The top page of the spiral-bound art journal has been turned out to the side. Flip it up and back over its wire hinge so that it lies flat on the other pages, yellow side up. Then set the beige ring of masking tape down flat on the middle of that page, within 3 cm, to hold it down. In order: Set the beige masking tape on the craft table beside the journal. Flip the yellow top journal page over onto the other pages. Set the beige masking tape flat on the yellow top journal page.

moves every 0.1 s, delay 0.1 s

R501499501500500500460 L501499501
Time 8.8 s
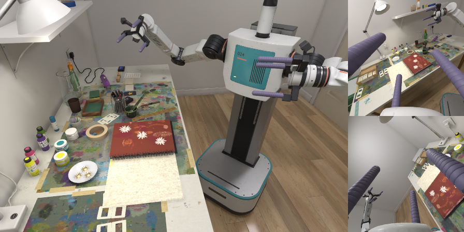C536 R445576508483507402403516518116e507637622 L563574415406507533533499595116e716592415

R500502499501501500460
R497506496503502499460
R493513491505504497460
R489521487508506496467
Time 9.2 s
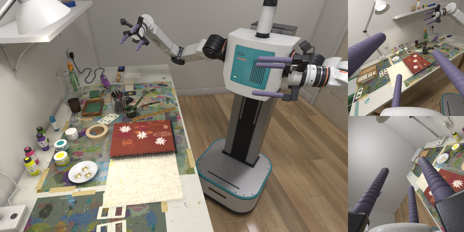C536 R443579506480512403404518522075e507635623 L563574415406507533533499595116e716592415

R486528483510508494500
R484532480512509493500
R483534479513510493500
R482535480513510494500
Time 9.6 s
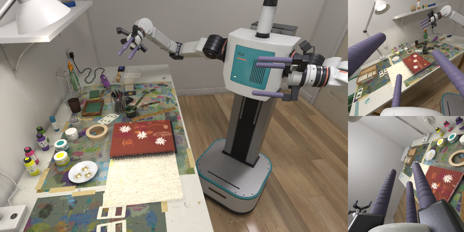C536 R435593497470531410410522538044e502625624 L563574415406507533533499595116e716592415

R482535480513510494500
R482535480514510493500
R483535480514510493500
R484534480513511493500
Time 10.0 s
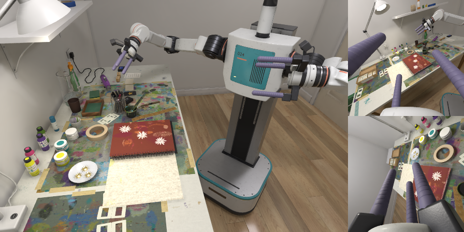C536 R427610488462552423419521554044e491612619 L563574415406507532533499595116e716592415

R483533481513511493500
R483534481514510493500
R484534481514510493500
R484533481513510494500
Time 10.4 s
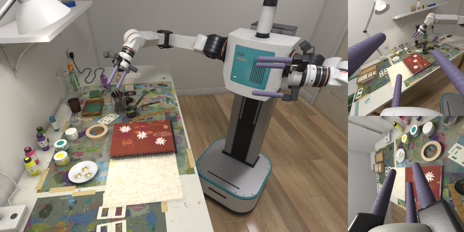C536 R419625479459570442431517570044e478599607 L563574415406507532533499595116e716592415

R484534482513510494500
R485534483513510493500
R485534484513510493500
R484535485513510493500
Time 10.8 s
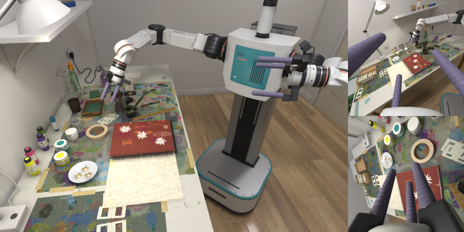C536 R413639472459583461442510581044e470591593 L563574415406507532533499595116e716592415

R483537485512509495500e484489448
R482540484509507496500
R483539486505504497500
R484535490
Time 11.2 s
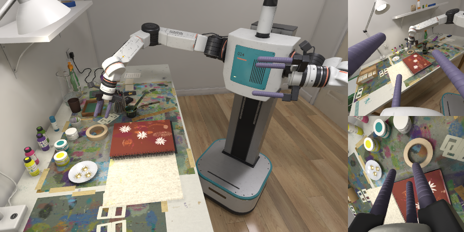C536 R404657464463591480453500588044e463585571 L563574415406507532532499595116e716592415

R488527494
R492518496
R496509498 L502499501
hold
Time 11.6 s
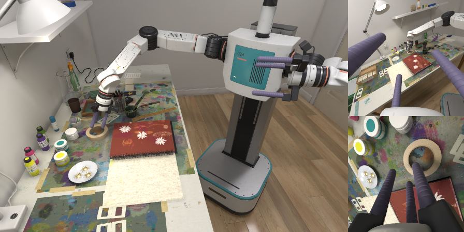C536 R399669461464591481453500588044e462588562 L563574415406507533533499595116e716592415

hold
hold
hold
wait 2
R501498501
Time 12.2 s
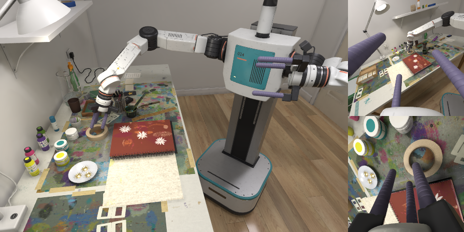C536 R399669461463591480453500588044e461588562 L563574415406507533533499595116e716592415

hold
R501498501
hold
R501499501
R501500501
R502505499
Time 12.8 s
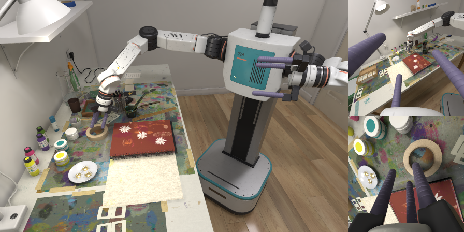C536 R399669461463591480453500588044e462588562 L563574415406507533533499595116e716592415

R503512497
R504521496
R503525496
R502524496
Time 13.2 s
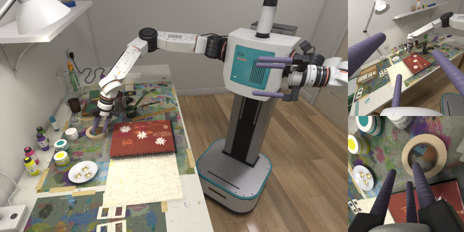C536 R400676460463591480453500588044e461590560 L563574415406507533533499595116e716592415

R501520498
R500516500
R499511500
R500505500
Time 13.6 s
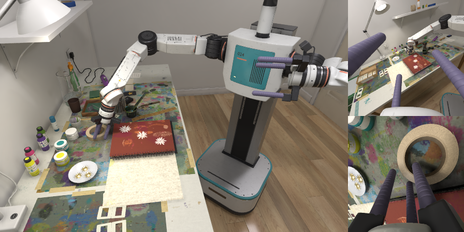C536 R400685459463591480453500588044e461593557 L563574415406507533533499595116e716592415

hold
hold
R501500500500500501460
R501500500500500501460
R500500500500500500460
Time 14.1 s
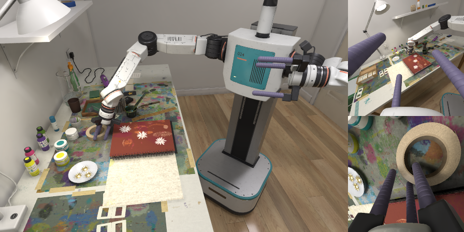C536 R400686459463591480453500588044e461594556 L563574415406507533533499595116e716592415

hold
R501499501500500500475
hold
hold
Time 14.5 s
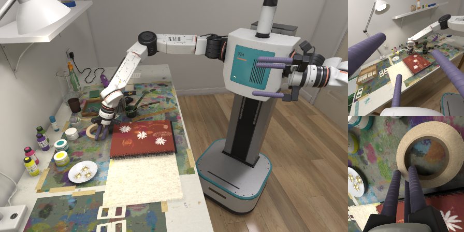C536 R400686458463591480453500588022e461594556 L563574415406507533533499595116e716592415

hold
R501493500
R503484499
R505472495
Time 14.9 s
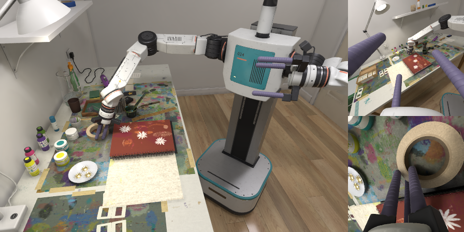C536 R400684459463591480453500588022e461594556 L563574415406507533533499595116e716592415

R509464492
R518464483500499500500
R528471473500497500500
R533482466500496500500
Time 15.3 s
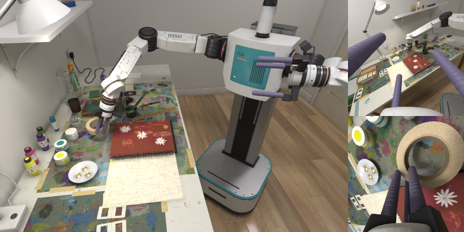C536 R408669451463591479451501587022e461587555 L563574415406507533533499595116e716592415

R536492463500494500500
R537498463500492500500
R537500463499492500500e501503474
R537500463499492500500
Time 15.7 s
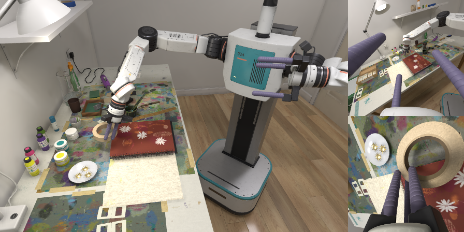C536 R424667434466591475442501582022e462585544 L563574415406507533533499595116e716592415

R537500463499491501500
R538500463499491501500
R538500463499491500500
R537500463499491500500
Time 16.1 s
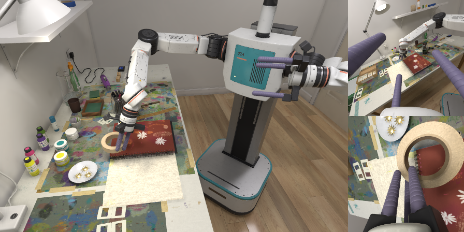C536 R439668419468590471433501574022e463585534 L563574415406507533533499595116e716592415

R537500463499492500500
R537500463499492500500
R537500464499491500500
R537500464499491500500
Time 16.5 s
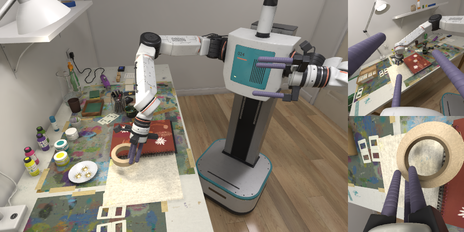C536 R457669399474590465423501563022e468586517 L563574415406507533533499595116e717592415

R537499463498492501500
R537499463498492501500
R537500464499491500500
R537500464499491500500
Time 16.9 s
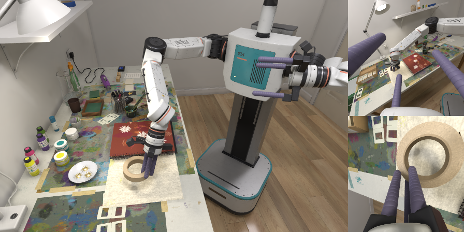C536 R474669382478590461415502553022e476588502 L563574415406507533533499595116e717592415

R537499464499492501500
R537500464499492501500
R537500464498492500500
R536503465498494500500
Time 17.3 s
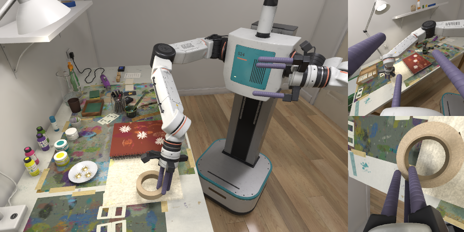C536 R491670365483589458409502541022e487591487 L563574415406507533533499595116e717592415

R535508466499496500500
R530513471499497501500
R524517477
R515515485
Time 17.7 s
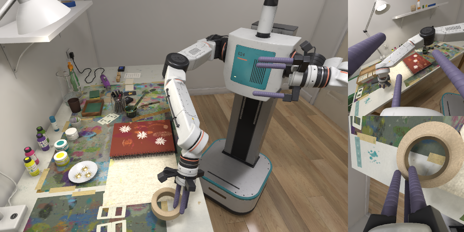C536 R503675353485589457407502537022e498596477 L563574415406507533533499595116e716592415

R508511493
R502505499
R500500501
hold
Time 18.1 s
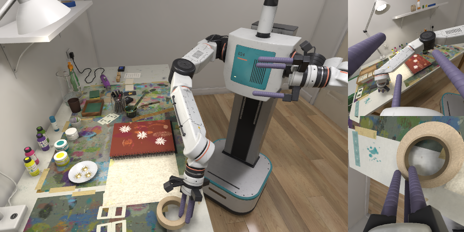C536 R507680349484589456407502537022e505601473 L563574415406507533533499595116e716592415

hold
R504505503499499495500
R507511505497498492500
R504511507497498494500
R501507508
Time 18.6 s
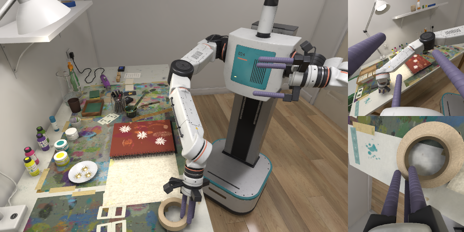C536 R509683350492588454407510535022e501604475 L563574415406507533533499595116e716592415

R499503510
R500500510
R499498508
R499496505501500500500
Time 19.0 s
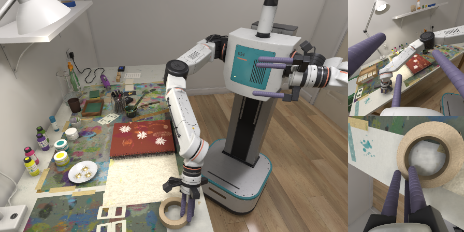C536 R509685353493588453407511535022e499604477 L563574415406507533533499595116e717592415

R498494504506501501500
R498491503510501502500
R499488504513500502500
R499485507515500502500
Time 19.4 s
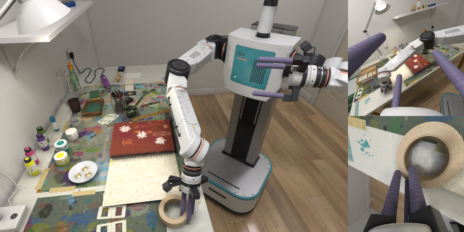C536 R508682354492592462407506536022e505601473 L563574415406507533533499595116e716592415

R498481510515501502500
R498477513514501503500
R499475517511500502500
R499479519509500501500
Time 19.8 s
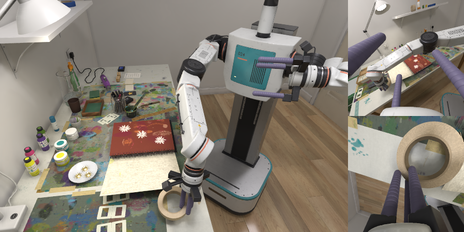C536 R508675357489598481407497536022e517598467 L563574415406507533533499595116e716592415

R496491518505500501500
R495503515500501501500
R487510506494505501500
R479513497489509501500
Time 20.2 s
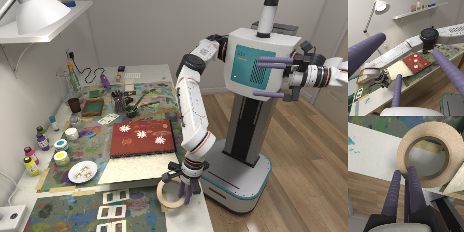C536 R505672364487598487408493538022e510594470 L563574415406507533533499595116e716592415

R473517491488511501500
R469518489487513501500
R470517490487513501500
R473514492488511500500
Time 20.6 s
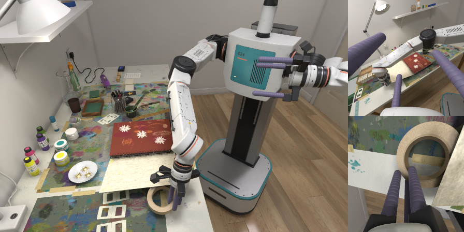C536 R493680359482595473416500555022e504600474 L563574415406507533533499595116e717592415

R481511496490508500500
R489506499493505500500
R496503501496502500500
R499501501
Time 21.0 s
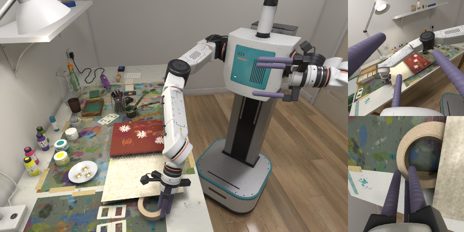C536 R486685357479591463423508563022e500603477 L563574415406507533533499595116e717592415

hold
hold
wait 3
R499499503
hold
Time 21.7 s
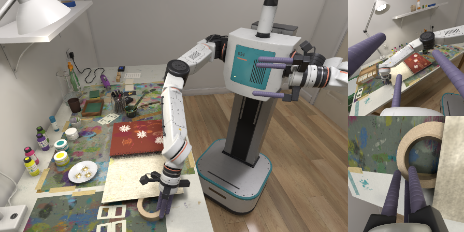C536 R486686357480590463422508563022e499604477 L563574415406507533533499595116e716592415

hold
hold
R500499502500500500518
R500498501
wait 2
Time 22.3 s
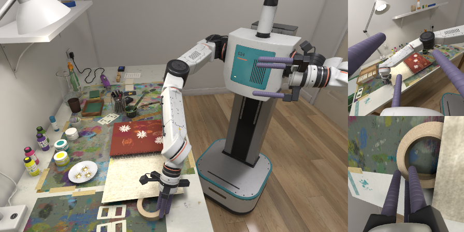C536 R485686357480590463422508563029e499604477 L563574415406507533533499595116e717592415

hold
hold
R500494502
R500485502500501500500
R500480503501504500532
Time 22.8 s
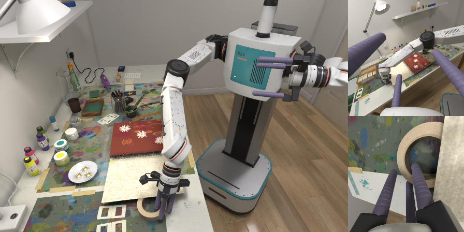C536 R486684357479591463423508563040e499602477 L563574415406507533533499595116e717592415

R501482505503510501500
R502486508505514502500
R503489510505515502500
R504493513505515502500
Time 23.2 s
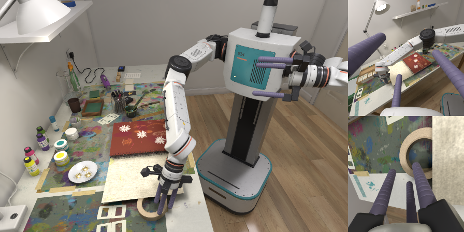C536 R486677359472592471434503575069e504597474 L563574415406507533533499595116e717592415

R506496515506516502500
R506499516506517502500
R508500516506517502500
R507501517506516502500
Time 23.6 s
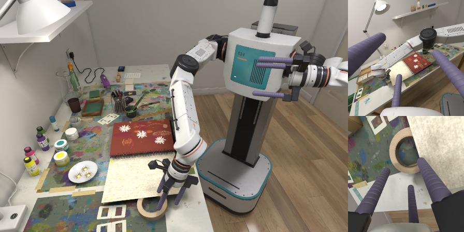C536 R488676365465593487454495589072e511596469 L563574415406507533533499595116e716592415

R507501517506516502500
R506502517506516502500
R505504517506515502500
R504507518504512501500
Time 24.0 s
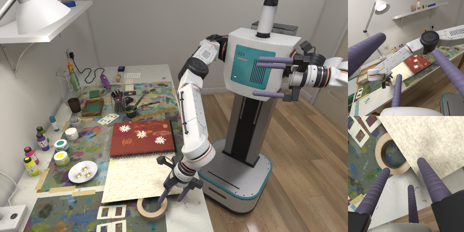C536 R491678371461592504478486596072e522600465 L563574415406507533533499595116e716592415

R502510518502507501500
R498506516
R499496512
R499483510501500500500
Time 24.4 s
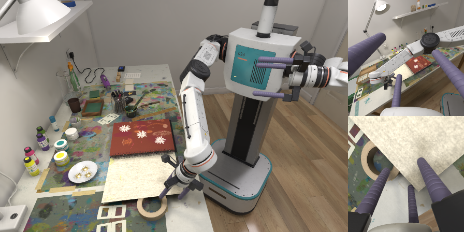C536 R492681377460591511487483598072e516597467 L563574415406507533533499595116e716592415

R500474509502500499500
R499466511502500499500
R498461515502500499500
R497458519
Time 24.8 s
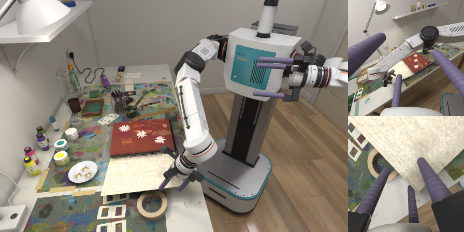C536 R492668381461591512487481597072e511586470 L563574415406507533533499595116e716592415

R496458523500500499500
R496459527499500499500
R495462531497501499500
R495465533496501498500
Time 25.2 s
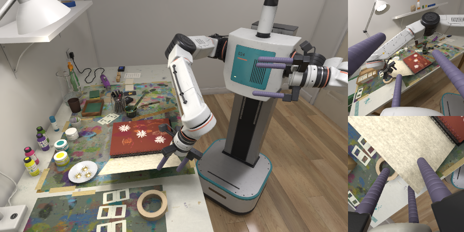C536 R490652389462592511486482597072e502574478 L563574415406507533533499595116e716592415

R494468537496500498500
R493472542496500498500
R492478545496500498500
R492483547496500498500
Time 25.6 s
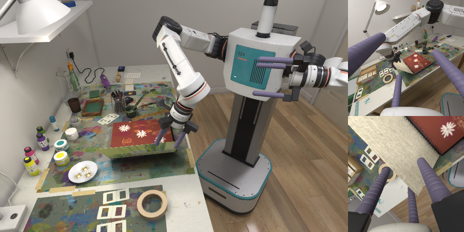C536 R488638405464593504486490599072e488561497 L563574415406507533533499595116e717592415

R492487548496501498500
R492491548496501498500
R492494548496500498500
R492497548496500498500
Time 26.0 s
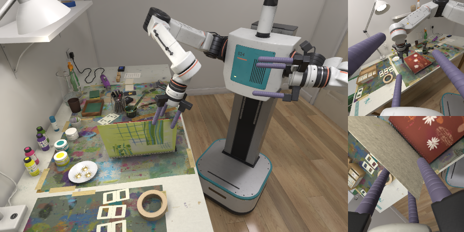C536 R484632426466594497487498599072e476557520 L563574415406507533533499595116e716592415

R492501548495500498500
R492507546494500498500
R492514542493500495500e490517556
R493520537491500492500e495517558
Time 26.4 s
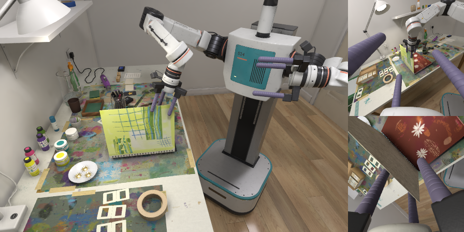C536 R480634448469594487486509599072e467564552 L563574415406507533533499595116e717592415

R495521535492499493500e500514555
R496521536494499495500e503514550
R496523535495500495500e503524547
R496526533495500495500e505531546
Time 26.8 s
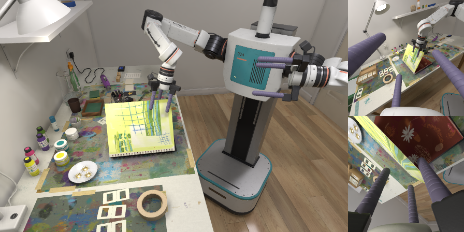C536 R478643462478595477486521597072e467569571 L563574415406507533533499595116e716592415

R496528531495499496500e508534544
R497529528496499496500
R497530526496499496500
R498531523495499496500
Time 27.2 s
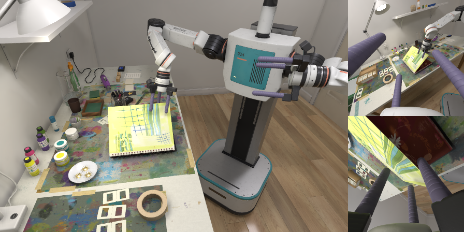C536 R476655476485594469487529595072e470585592 L563574415406507533533499595116e716592415

R498530520495499496500
R498528516496499497500
R499526512497499498500
R500521509498500498500
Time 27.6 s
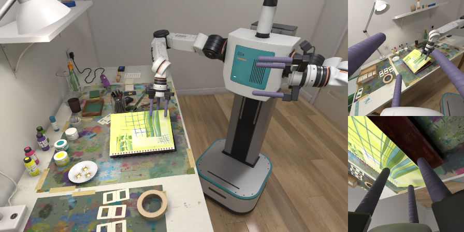C536 R475670485492592461487538592072e480607608 L563574415406507533533499595116e716592415

R500517507499500499532
R500510506
R500504506
R500500506
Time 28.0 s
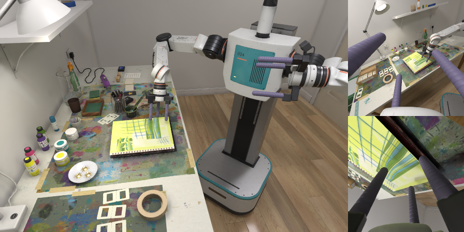C536 R475677488493591460487539591104e483610612 L563574415406507533533499595116e716592415

R500499504
R500499502
R500499501
hold
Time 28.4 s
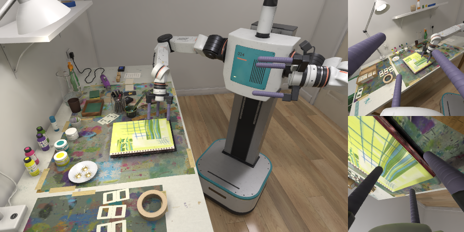C536 R475677489493591460488539591104e484611613 L563574415406507533533499595116e716592415

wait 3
R501499500
hold
R501499500
hold
hold
R501493501500499501500
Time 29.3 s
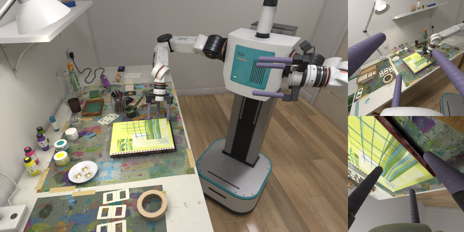C536 R475677489493591460488539591104e484611612 L563574415406507533533499595116e716592415

R501485500501497502500
R502475496501494502500
R502468491501492503460
R503473483502492503460
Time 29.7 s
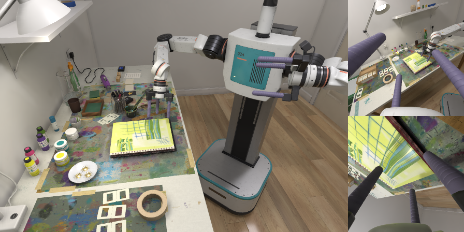C536 R475669487493592460481538591104e482608610 L563574415406507533533499595116e716592415

R504480476502493503460
R504483473502493503460
R504486470502493504481
R505490468501492504500e482463459
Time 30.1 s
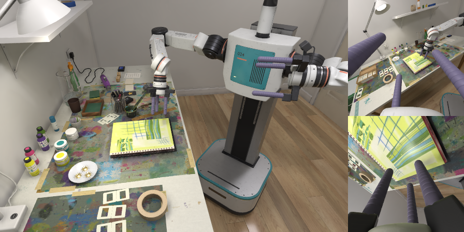C536 R476660476493593463468533589044e471589595 L563574415406507533533499595116e716592415

R505492466501492503500e485473457
R506494462501491503500e486478453
R506494458501490504500
R507494456501490504500
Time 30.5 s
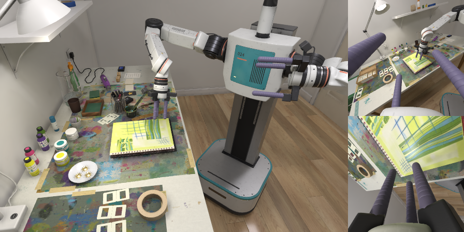C536 R478658462492593465457529585044e466580580 L563574415406507533533499595116e716592415

R507494454501490505500
R507495453502489505500
R506494452502489505500
R506494452501489505500
